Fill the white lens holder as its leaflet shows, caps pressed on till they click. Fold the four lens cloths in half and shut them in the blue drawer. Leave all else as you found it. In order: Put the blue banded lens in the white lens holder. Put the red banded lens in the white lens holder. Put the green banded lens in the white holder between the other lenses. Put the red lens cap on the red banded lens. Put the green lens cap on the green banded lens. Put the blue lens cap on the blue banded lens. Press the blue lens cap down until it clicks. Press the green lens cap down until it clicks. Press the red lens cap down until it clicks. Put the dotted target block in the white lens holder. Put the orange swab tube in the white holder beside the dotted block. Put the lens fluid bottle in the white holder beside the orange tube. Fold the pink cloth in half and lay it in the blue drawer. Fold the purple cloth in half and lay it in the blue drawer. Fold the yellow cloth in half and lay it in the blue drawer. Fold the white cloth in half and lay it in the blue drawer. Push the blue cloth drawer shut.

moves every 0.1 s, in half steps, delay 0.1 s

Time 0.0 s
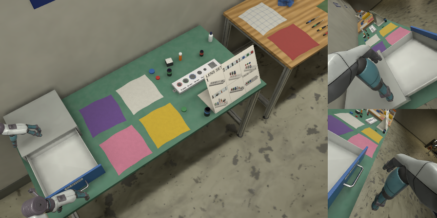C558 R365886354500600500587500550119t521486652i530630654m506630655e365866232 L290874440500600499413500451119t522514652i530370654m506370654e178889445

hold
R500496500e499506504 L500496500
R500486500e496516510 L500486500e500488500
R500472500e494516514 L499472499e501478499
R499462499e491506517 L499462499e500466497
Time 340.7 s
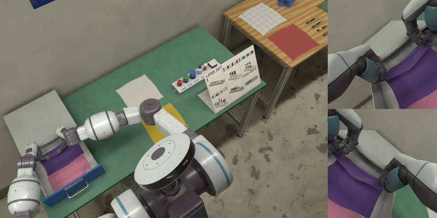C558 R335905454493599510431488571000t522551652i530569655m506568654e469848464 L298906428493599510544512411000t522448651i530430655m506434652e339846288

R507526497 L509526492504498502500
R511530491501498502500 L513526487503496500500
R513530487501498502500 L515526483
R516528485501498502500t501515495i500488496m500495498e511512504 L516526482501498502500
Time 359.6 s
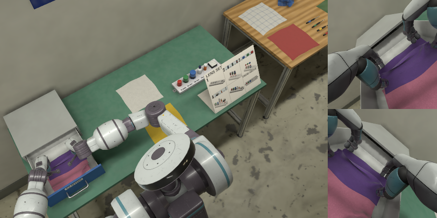C558 R348915439494599508430490571047t522524654i530591654m505591654e475856465 L311917412494599508545510411046t521475653i530409655m506410655e342842273

hold
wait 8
R502492499 L500494500
R500484497499500498500 L502484499499500498500
R502466496496500498500 L503464497497500497500
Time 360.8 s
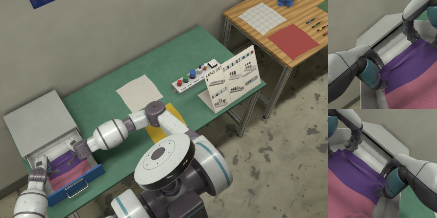C558 R348914439494599508430490571046t522525654i530591654m505591654e475856466 L311916412494599508545510411046t521476653i530409655m506409655e342842273

R503450495495500497500e498472510 L503448495495502497500
R507436497495500497500e497464513 L505438496495502497500
R510434497495500497500e499464514 L510436500495502497500
R518438501495502497500e505470516 L517438505495502497500
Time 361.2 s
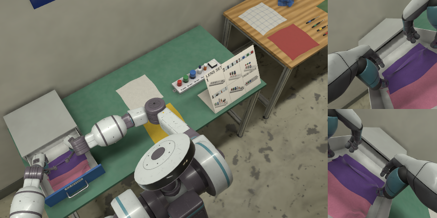C558 R349904438496600505430493571046t522525654i530591654m505592654e475851467 L312905411496600506545507411046t521476653i530409655m506409655e342839272

R523438507495502497500e512470518 L525438508493500495500
R531440513496502495500 L533440515493500495500
R537444517496500495500 L537442517495502497500
R534456514496500495500 L533456515
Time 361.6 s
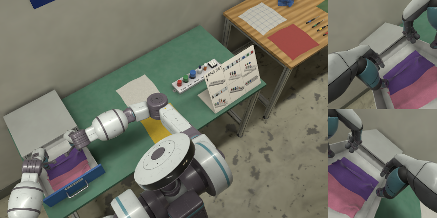C558 R355891439498600502431497572046t522525654i530591654m505592654e478845471 L317893413499600502544502410046t521476653i530409655m506409655e341836274

R523470510 L523470512496500498500
R512486506 L511486507
R504496502499500498500
L500502500
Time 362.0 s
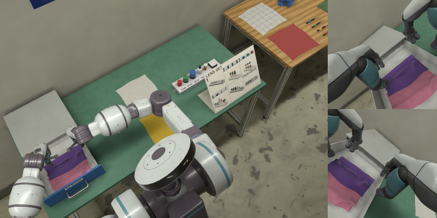C558 R359886441500600501430499572046t522525654i530591654m505592654e482842474 L322887415500600500544500410046t521476653i530409655m506409655e340837277

hold
hold
hold
R493506501 L492506499
R484514500499502498500 L483514498499502498500
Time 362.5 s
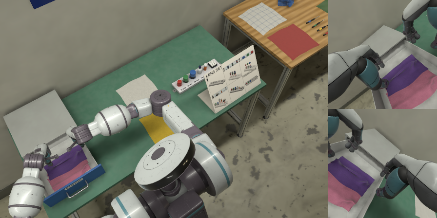C558 R360886441500600500430500572046t522525654i530591654m505592654e482842474 L322887415500600500544500410046t521476653i530409655m506409655e340837277

R472530497496502498500e479508486 L472530497497502497500
R462542495495502497500e472514479 L462542497496502495500
R461554496493502495500e471522474 L458552496495500497500
R462558495493502495500e473524473 L459554497495502497500
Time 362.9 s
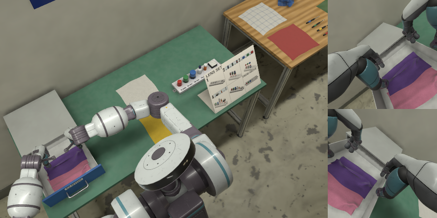C558 R355891440502600498431503573046t522525654i530591654m505592654e477844471 L317893414502600498543497410046t521476653i530409655m506409655e340838278

R472562497495502497500e478528476 L468562498493502495500
R477560498495502497500e485530479 L476560499493502495500
R487564500493502498500e492532483 L486562499495502497500
R494562499494502499500e497530487 L493562501496502498500
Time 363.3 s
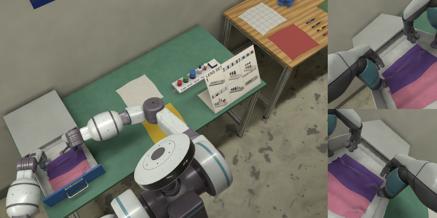C558 R348904439506600493433509573046t522525654i530591654m505592654e472850466 L310905413506600493541491409046t521476653i530409655m506409655e339842282

R502562499496500498500e502530490 L497562500496500498500
R502556499496500498500e502528490 L499554498496500498500
R502542499e501522492 L502544499
R502528499e502514493 L500528500497500500500
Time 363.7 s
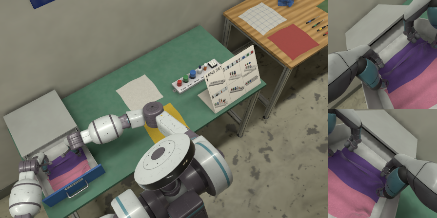C558 R348916439507599489433513573046t522525654i530591654m505592654e472856463 L309917413508599490540488409046t521476653i530409655m506409655e340847284

R500510497500500500500 L500512500
R502504499
hold
hold
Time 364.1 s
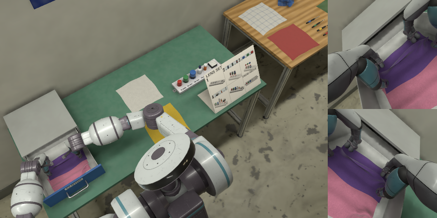C558 R348920439508599488433514573046t522525654i530591654m505592654e472857462 L309921413508599488540486410046t521476653i530409655m506409655e340848285

hold
R500500497 L502500499
R503500495 L503500495
R507500489 L507500489
R510500487 L510498487
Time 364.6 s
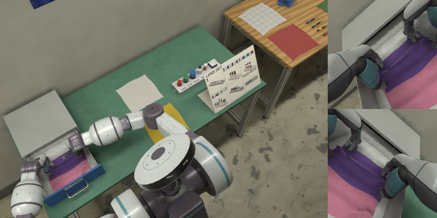C558 R348920438508599488433514573046t522525654i530591654m505592654e472858462 L309921412508599489540486410046t521476653i530409655m506409655e340848285

R512500483 L512498483
R513500482 L513500482
R513500482 L515502480
R513500482 L513500482
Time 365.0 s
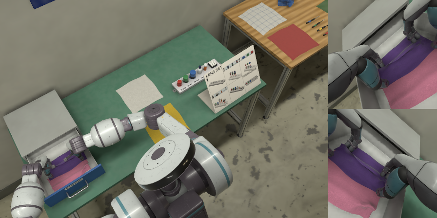C558 R351920434507599488433514573046t522525654i530591654m505592654e473859463 L312921409508599489540487409046t521476653i530409655m506409655e341846281

R512498480 L511498481
R512498480 L512498483
R512498483e501498504 L512498483
R512498483e501496504 L512498483
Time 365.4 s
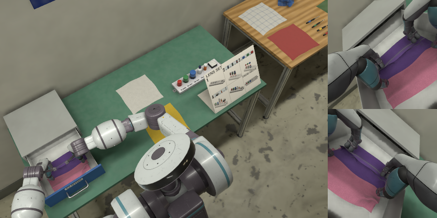C558 R353920431507599489433514573046t522525654i530591654m505592654e474860463 L314921405508599489540487409046t521476653i530409655m506409655e341844277

R508496488 L508498488
R505496493 L504498492
R502500496
hold
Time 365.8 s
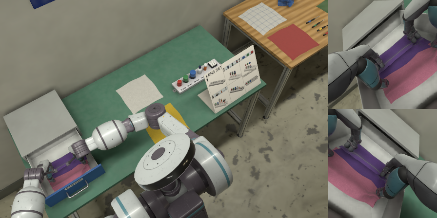C558 R355919428508599489433514573046t522525654i530591654m505592654e475859464 L316920403508599489540487410046t521476653i530409655m506409655e342842275

hold
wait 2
L500500503501500502500t500498500i500502500m500502500
L498500504504500502500t500495500i500505500m500505500
L498502504505500503500t500495500m500505500
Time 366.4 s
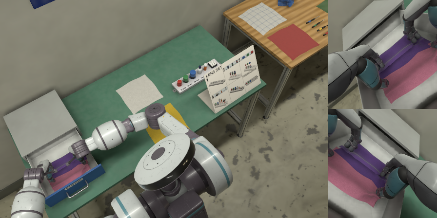C558 R355919428508599488433514573046t522525654i530591654m505592654e475859464 L316920403507599489540487409046t521475653i530409655m506409655e342842275

L497502503505500503500t500495500i500505500m500505500
L497502503505500503500t500496500i500505500m500505500
L497500503505500503500t500496500i500505500m500505500
L498502504t500496500i500505500m500506500
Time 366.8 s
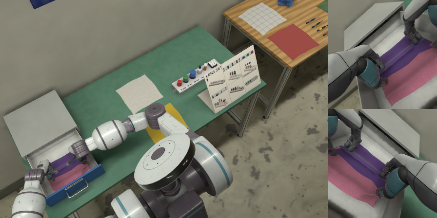C558 R355919428508599488433514573046t522525654i530591654m505592654e475859464 L315921404505600492541491409033t522469653i530416655m506416655e342842273

L497502505504500502500t500496500i500505500m500506500
L497502505505500503500t500496500i500505500m500506500
L495502504505500503500t500496500i500505500m500506500
L497502503505500503500t500496500i500505500m500506500
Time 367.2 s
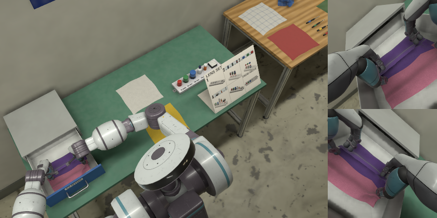C558 R355919428508599488433514573046t522525654i530591654m505592654e475859464 L314921405503600496541495409022t522465653i530422655m506423655e342842273

L497502503505500503500t499495500i500505500m500506500
L498500504505500503500t499495500i500505500m500506500
L498502504t500495500i500506500m500506500
L497502503501500502500t500495500i500506500m500506500
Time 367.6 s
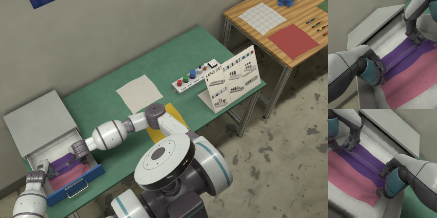C558 R355919428508599488433514573046t522525654i530591654m505592654e475859464 L314921406501600499541499409010t521460653i530428655m506430655e342842272

L498500501501500502500t500495500i500506500m500506500
L500500500t500495500i500506500m500506500
Lt500495500i500506499m500504499
Lt500494500
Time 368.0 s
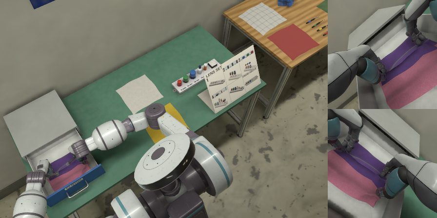C558 R355919428508599488433514573046t522525654i530591654m505592654e475859464 L313921406500600500541500409000t521454653i530434655m506437655e343842272

Lt500493499
Lt500494498i500506498m500502499
Lt501488496i499511496m500504498
Lt501483494i499514495m501506497
Li499514495
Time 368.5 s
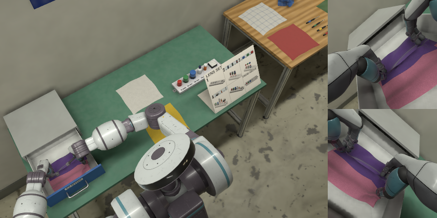C558 R355919428508599488433514573046t522525654i530591654m505592654e475859464 L313921406500600500541500409000t522453654i530435655m506439655e343842272

hold
hold
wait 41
L500496500
L500492500501500502500
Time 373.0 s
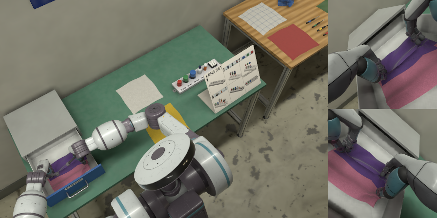C558 R355919428508599488433514573046t522525654i530591654m505592654e475859464 L313921406500600500541500409000t522454654i530437655m506440654e343842272

L499488498504500502500
L500486497505500503500
L500484497505500503500
L502484499505500503500
